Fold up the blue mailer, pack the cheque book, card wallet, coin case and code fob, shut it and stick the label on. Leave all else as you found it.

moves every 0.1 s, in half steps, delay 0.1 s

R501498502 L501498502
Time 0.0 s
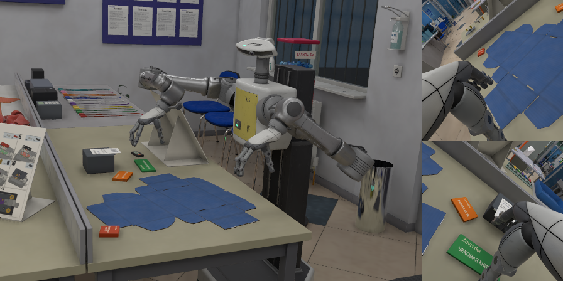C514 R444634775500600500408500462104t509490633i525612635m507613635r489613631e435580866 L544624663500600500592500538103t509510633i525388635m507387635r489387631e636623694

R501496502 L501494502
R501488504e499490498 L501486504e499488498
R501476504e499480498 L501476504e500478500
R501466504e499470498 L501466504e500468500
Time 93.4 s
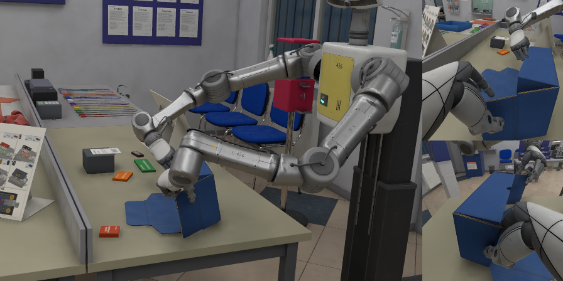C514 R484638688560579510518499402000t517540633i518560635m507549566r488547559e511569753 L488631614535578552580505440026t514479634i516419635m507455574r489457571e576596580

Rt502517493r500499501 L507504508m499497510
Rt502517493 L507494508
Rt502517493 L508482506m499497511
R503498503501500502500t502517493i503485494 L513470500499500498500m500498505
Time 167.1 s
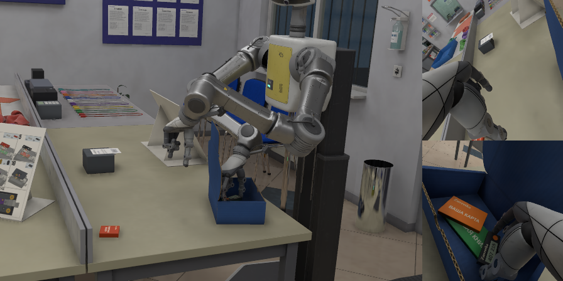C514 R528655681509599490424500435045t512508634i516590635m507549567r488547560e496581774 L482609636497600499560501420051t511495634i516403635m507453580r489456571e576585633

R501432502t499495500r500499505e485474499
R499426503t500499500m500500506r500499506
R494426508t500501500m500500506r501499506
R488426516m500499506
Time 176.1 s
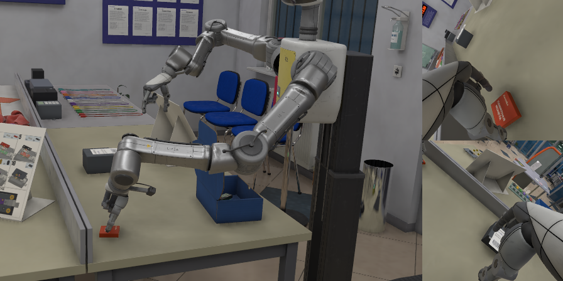C514 R451597762500600500413500451052t511504634i516598636m507547580r489544572e511523853 L435652611472596499513502401051t511495634i516403635m507453580r489456571e533594607

L503532501
Li500505500
L503500501t500497500i500505500
Li500505500
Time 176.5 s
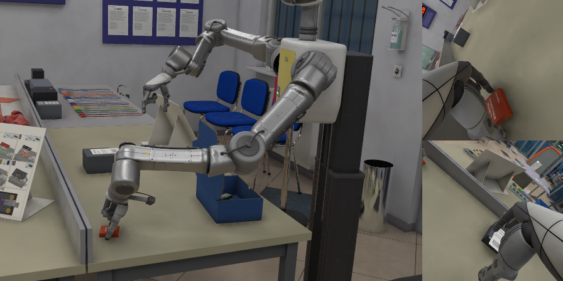C514 R451597762500600500413500451052t511504634i516598636m507547580r489544572e511523853 L435658611471596499512503401047t511494634i516408635m507453580r489456571e531595609

L503500501t500497500i500505500
Li500505500
Li500505500
Lt500496500i500505500
Li500505500
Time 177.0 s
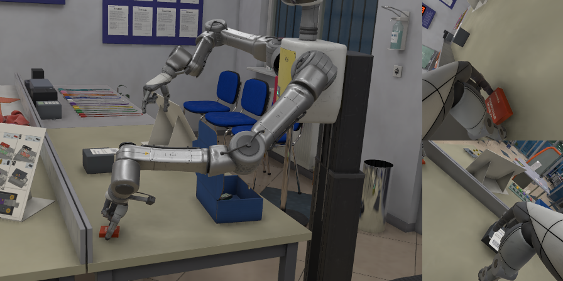C514 R451597762500600500413500451052t511504634i516598636m507547580r489544572e511523853 L435659611471596499512502401043t511494634i516415635m507453580r489456571e531595609

Li501505500
Li501505500
Lt501496500i501505500
Li500505500
Li500506500
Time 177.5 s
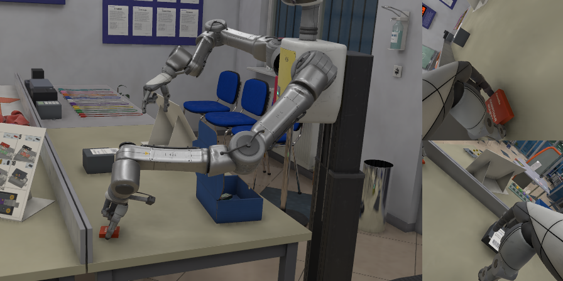C514 R451597762500600500413500451052t511504634i516598636m507547580r489544572e511523853 L435658611471596499512503401038t512491634i516419636m507453580r489456571e531595609

Lt501496500
Lt500497500i501505499
L504498499t500490500i501511498m500500497r500500498
L504482499t500483499i502517496r500500497
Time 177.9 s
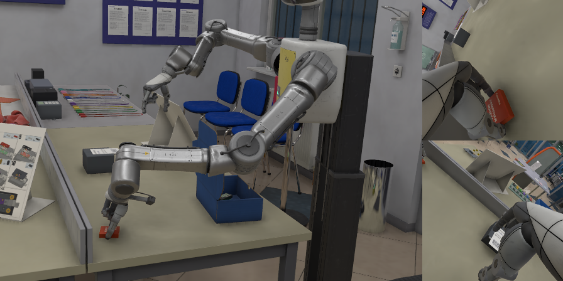C514 R451597762500600500413500451052t511504634i516598636m507547580r489544572e511523853 L435658611471596499512503401037t512490634i516421636m507453580r489456571e531595609

L503460501t501482498i502517496m500500496r500500497
L503436503t501481498i502518496m500500497r500500497
L505422503t501481498m500500497r500500497
L511412507t501481498m500500497r500500497
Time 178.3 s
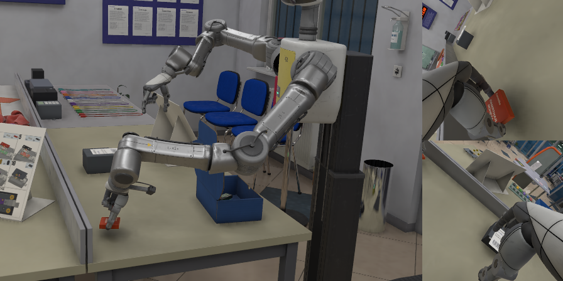C514 R451597762500600500413500451052t511504634i516598636m507547580r489544572e511523853 L435649611471596499512502401035t512489634i516423635m507453576r489456567e533594607

L516408516t501481498m500500497r500500497
L525404526502504499500t501481498m500500497r500499497
L534400533502506499500t501482498m500500497r500499497
L537398536500508500500t501482498m500500497
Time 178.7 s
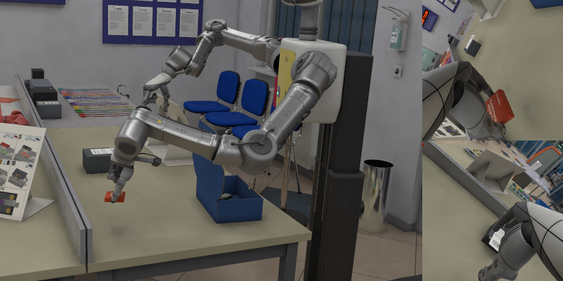C514 R451597762500600500413500451052t511504634i516598636m507547580r489544572e511523853 L439629615471596499510503401035t512489634i516422635m507453572r489456563e538591600

L538398538500508500500t501482498m500499497r500499498
L538398538501508497500t501482498
L538400538501508497500t501482498r499499499
L531414532502506499500t500482498m500499499r499499499
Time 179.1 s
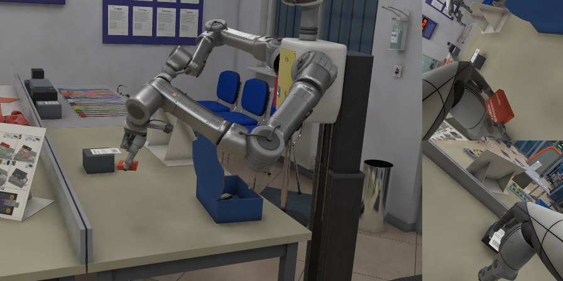C514 R451597762500600500413500451052t511504634i516598636m507547580r489544572e511523853 L447607623471596500505502400035t512489634i516422635m507452569r489454561e541587595

L525434526502504499500t500482498
L515462514t500482498
L506486504502502499500t500482498
Lt500482498
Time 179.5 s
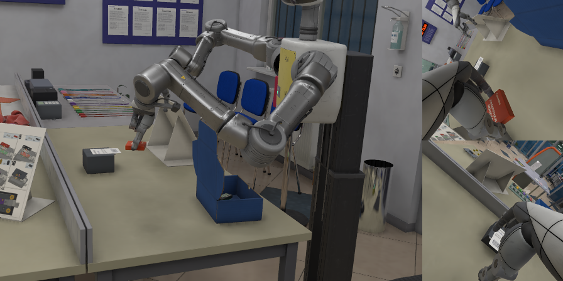C514 R451597762500600500413500451052t511504634i516598636m507547580r489544572e511523853 L451595627471596501503502400036t512489634i516422635m507451568r488454560e541583592

Lt500482498
Lt500482498
Lt500482498 B493500503
Lt500481498 B481501508
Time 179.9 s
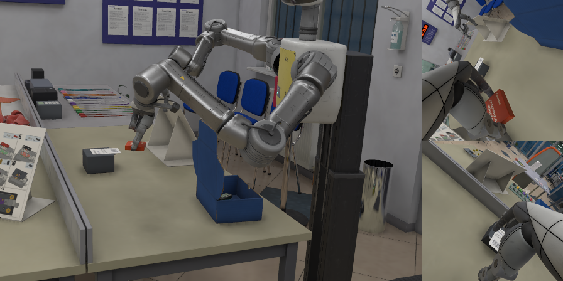C514 R451597762500600500413500451052t511504634i516598636m507547580r489544572e511523853 L451596627471596502502503400036t512489634i516422635m507451568r488454560e541583592

Lt500481498 B468501513
Lt500482498 B457501517
Lt500482498 B448501521
Lt500482498 B441502523
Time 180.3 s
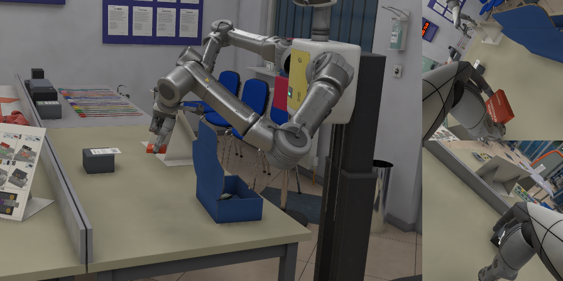C514 R465597757500600500415500447052t511504634i516598636m507547580r489544572e520522851 L471596622471596501507503400036t512489634i516422635m507451568r488454560e559583591

Lt500482498 B438502524
Lt500481498 B438501525
Lt500481498 B441501524
Lt500482498 B446501522
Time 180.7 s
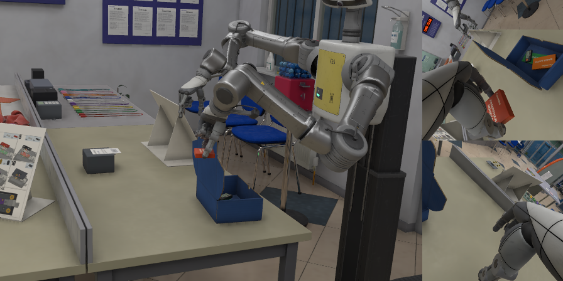C514 R490596749500600500419500441052t511504634i516598636m507547580r489544572e537522846 L506596615471596499514503401036t512489634i516422635m507451568r488454560e595583591

Lt500482498 B455501518
Lt500482498 B466501514
Lt500481498 B478501509
Lt500481498
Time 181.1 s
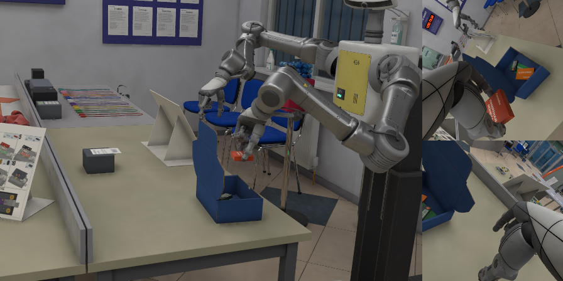C514 R507596745499600500422500437052t511504634i516598636m507547580r489544572e550523844 L529595612471596497519503402036t512489634i516422635m507451568r488454560e622583592

Lt500482498
Lt500482498
Lt500482498
Lt500482498
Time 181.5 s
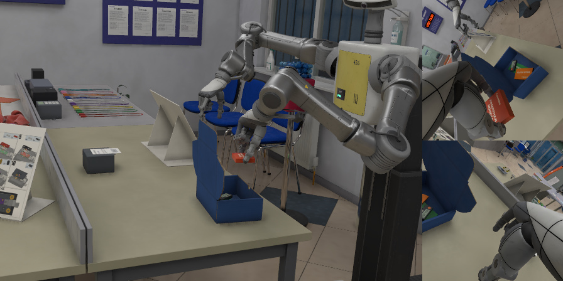C514 R507597744500600500422500437052t511504634i516598636m507547580r489544572e551523844 L530596611472596497519503402036t512489634i516422635m507451568r488454560e625583593

Lt500482498
Lt500482498
Lt500481498
Lt499481498
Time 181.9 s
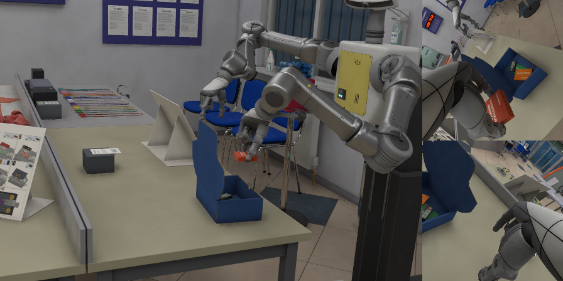C514 R508596744500600500423500437052t511504634i516598636m507547580r489544572e552523844 L531595612471596497519503402036t512489634i516423635m507451568r488454560e625583592

L501498502t499482498
L504500505t499482498
L504512524500504500500t499482498
L501530548500510500500t499481498
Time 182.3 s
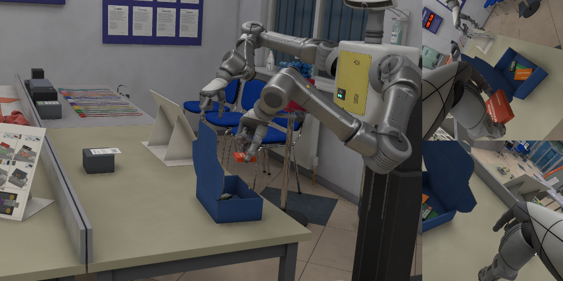C514 R508597744500600500422500437052t511504634i516598636m507547580r489544572e552523844 L531596612471596497519503402036t512489634i516423635m507451568r488454560e625583593

L498546572500516500500t499481498
L498556587500518500500t499481498
L498560593500518500500t499482498
L499560595500518500500t499482498
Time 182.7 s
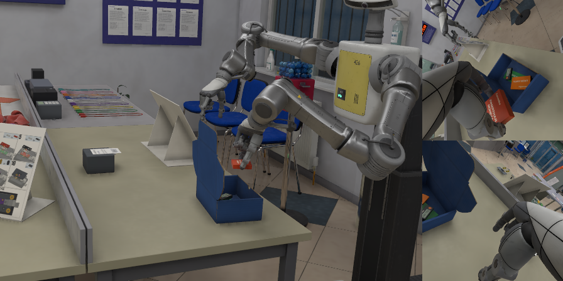C514 R508597744500600500422500437052t511504634i516598636m507547580r489544572e552523844 L530607628471596500507502400036t512489634i516423635m507451568r488454560e623589597

L499560595500520500500t499481498
L498560593501520502500t499481498
L500560590501518502500t499481498
L501562588500518500500t499482498
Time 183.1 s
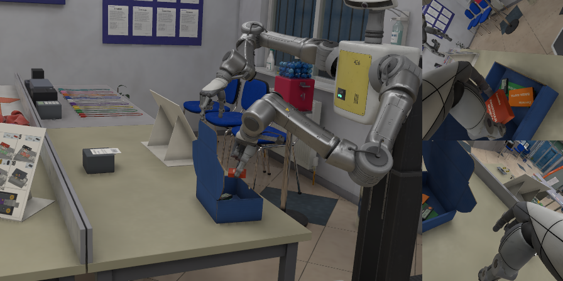C514 R508597745500600500422500437052t511504634i516598636m507547580r489544572e551523844 L529621649472596504493502400036t512489634i516423635m507451568r488454560e620598605

L499570574500516500500t499482498
L498576553500510500500t499482498e491536545
L501582529503506501500t499481498
L503580510t499481498
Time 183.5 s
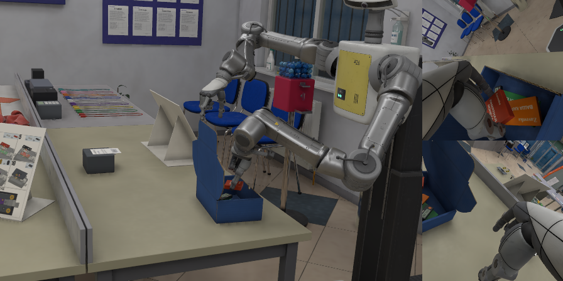C514 R508597745500600500422500437052t511504634i516598636m507547580r489544572e551523844 L528637664473596507483502402036t512489634i516423635m507451568r488454560e617605615

L504564501t499481498
L504544499498500501500t499482498
L504528499t499482498
L502518499t499482498
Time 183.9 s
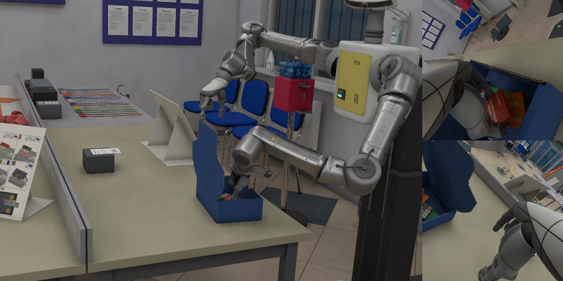C514 R508597745500600500422500437052t511504634i516598636m507547580r489544572e552523844 L529651664473596508482503402036t512489634i516423635m507451568r488454560e619610619

L502508499t499481498
Lt499481498
Lt499481498i503518496
Lt499482498
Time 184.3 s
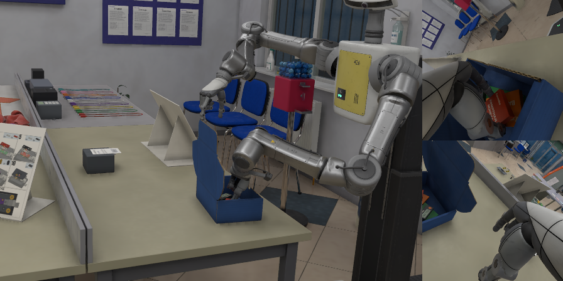C514 R508597745500600500422500437052t511504634i516598636m507547580r489544572e552523844 L529652664472596507482502402036t512489634i516423635m507451568r488454560e619610619

Lt499486499i502514497
Lt500495500i500505499
Lt500501500i499500500
L502496499i499499500
Lt500501500
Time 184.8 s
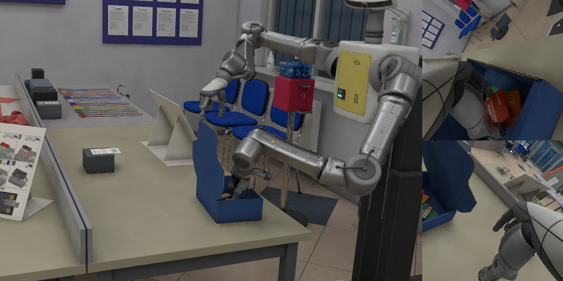C514 R508597745500600500422500437052t511504634i516598636m507547580r489544572e551523844 L529652664472596507482502402037t512490634i516422635m507451568r488454560e619610619

Li500499500
L503494501t499502500i500497500
L503470501t499506500i500491500m500501504r500501503
L502442499t499507500i500486500m500501506r500501506
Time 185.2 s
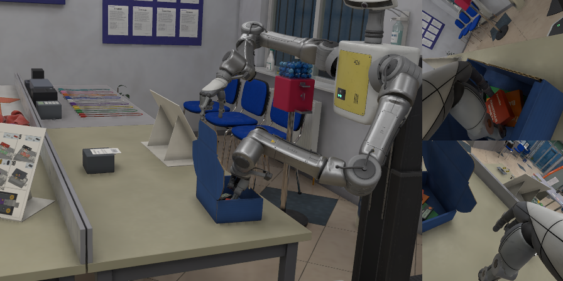C514 R508597745500600500423500437052t511504634i516598636m507547580r489544572e551523844 L529652664472596507482502402040t512492634i516420636m507451568r488454560e619610619

L502430499t499505500m500500506
L502430499t500501500m500500507r501501506
L502430499t500498500m500500506r501501505
L502430499t501497500m500501505r501502505
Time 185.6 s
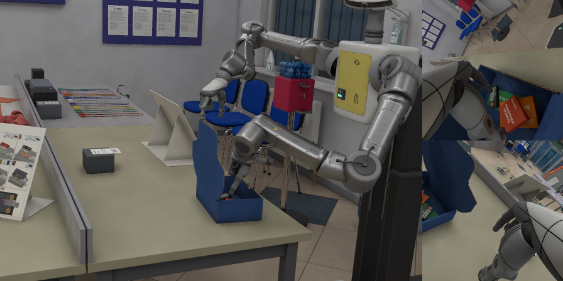C514 R508597745500600500423500437052t511504634i516598636m507547580r489544572e552523844 L529638664472596507482502402052t511498634i516406636m507452575r489455566e617606616

L503430501t501496500r500501503
L502432499
L502444499t500497500
L502456499e483488499
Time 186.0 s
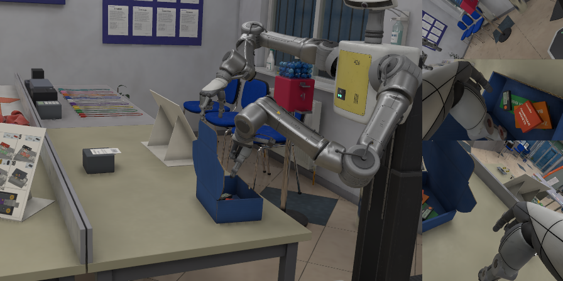C514 R508597745500600500422500437052t511504634i516598636m507547580r489544572e552523844 L529625664472596507482502402049t511495634i516406636m507453580r489457571e614601612

L502474499
hold
hold
hold
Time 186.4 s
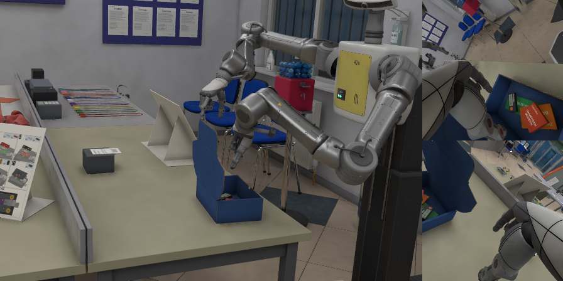C514 R508597745500600500422500437052t511504634i516598636m507547580r489544572e552523844 L529617664472596507482502402047t511493634i516406636m507453580r489457571e612599612

hold
hold
L504500499
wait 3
R502478499t501503500i500497500 L501486496505492496500t500497500i500502500
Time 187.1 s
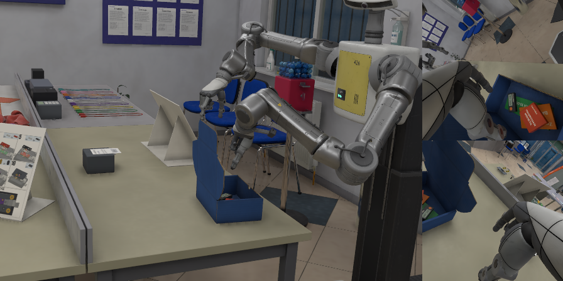C514 R508597745500600500422500437052t511504634i516598636m507547580r489544572e552523844 L529618664472596507482502402047t511493634i516406636m507453580r489457571e612599612

R502458499t501504500i500496500 L499474492510484493500t501496500i501504500
R504438499t501504500i500496500 L500462485513478489500
R504428499t501504500i500496500 L501456483517474486500t500496500i500504500
R499432498496494495500t501504500i500496500 L500452481518470484500t501497500i500504500
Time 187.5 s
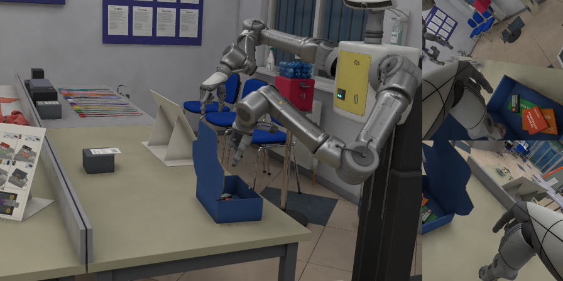C514 R508589745500600500422500437047t512507634i516594636m507547580r489544572e553518845 L528613662476597511493509401042t512489634i516409636m507453580r489457571e612599611

R497446497490488489500t501504500i500495500 L498454482518470484500t501497500i500505500
R492472494486482483500t501504500i500495500 L498454482518472486500t500497500i500505500
R489498493483480480500t501504500i500495500e498488494 L498454482518472486500i500505500
R489516493481478479500i500495500 L498454482518470486500t500498500i500505500
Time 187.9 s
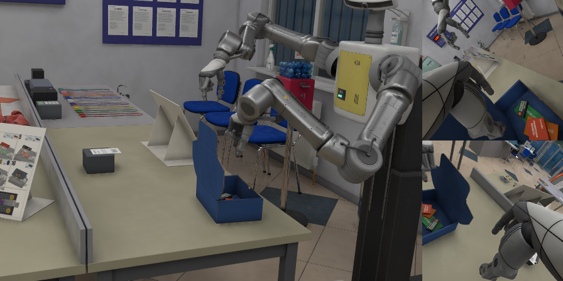C514 R507578744507600494428501431040t512512634i516589636m507547580r489544572e556512846 L528603659485597520516522404036t513486634i516414636m507453580r489457571e613597609

R489524493478478478500t501503500i500495500 L498454482518470486500t500498500i500505500
R488530489478482478500i500495500 L500454481516472484500t500498500i500506500
R487534485476486476500i500495500 L500454481516472484500t501497500i500506500
R483544480476492476500t500502500i500495500 L500454481518472486500t501496500i500506500
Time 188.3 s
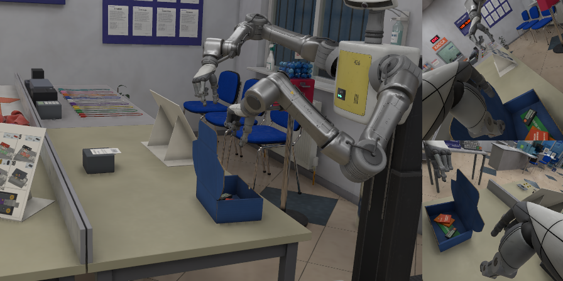C514 R505583741526595481440501420033t513515634i516583636m507547580r489544572e553514843 L528593655490595530540531414031t513484634i516421636m507453580r489457571e615595606

R479552475474500477500t501503500i500495500 L501454483518470486500t501496500i500506500
R476556472476510478500t501504500i500495500 L501456483518470486500t501496500i500506500e501498497
R476556472479518480500t501504500i500495500 L500456481518472486500t501496500i500506500
R478554469481524481500t501504501i500494500e477556474 L501454483518472486500t501496500i500506500
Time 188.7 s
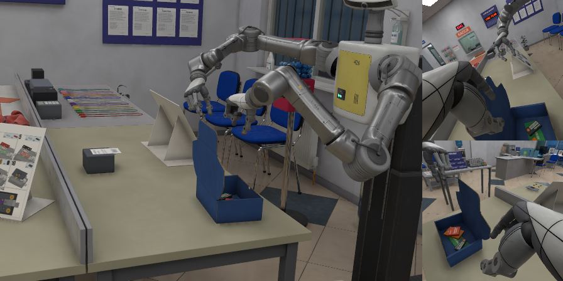C514 R500594735541584465440496420027t513518634i517577636m507547580r489544572e547528839 L527583651493591541562536430023t514480634i517428636m507453580r489457571e617594604

R478554471484528482500t501504501i500494500e483550478 L501454483516472484500t500496500i500506499
R478554471484530484500t501504500i500494500e485544480 L502454480518470484500t501496500i501506499
R478554471484530484500t501506500i500494500e486544475 L503454482518470486500t501496500i501506500
R479554469484530484500t501506500i500494500 L501454483517472486500t500496500
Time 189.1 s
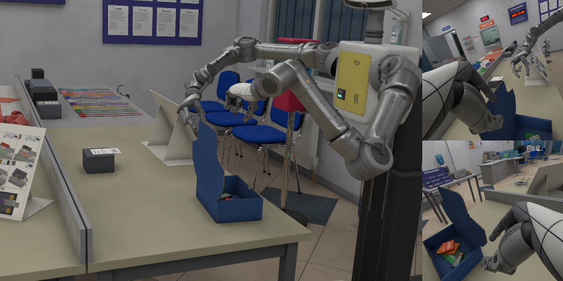C514 R495605728544572446425496434019t514523635i517570636m507547580r489544572e544539835 L527573648494586551579535450014t514475634i517435635m507453580r489457571e618593602

R480552471485530486500t501505500i501494500 L501456483518472486500t501496500i500504500
R484544476487526487500t501505500i501494500 L501458483518470486500t501496500i500505500
R488532481491520490500t501505500i501494500 L503458482518470486500t501495500i500505500
R494518489t501505500i500494500 L502460480518472484500t501495500i501505500
